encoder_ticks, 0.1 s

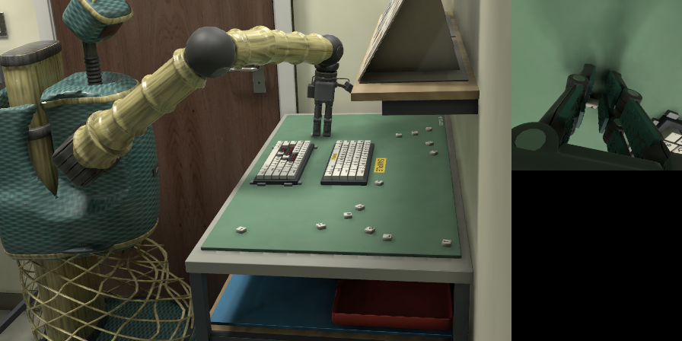R joints 128 20 64 93 -49 -81 60, 703 37 31, -11 0 -99, 1 -100 0, 16. Torso joints 359. Base. Camera 804 -1936 600, -14 93 -33, 99 13 -7
3499,2272,2771,3112,1486,1124,2735,16,359,0,0,2048

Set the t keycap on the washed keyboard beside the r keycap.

3499,2272,2771,3112,1486,1124,2735,30,359,0,0,2048
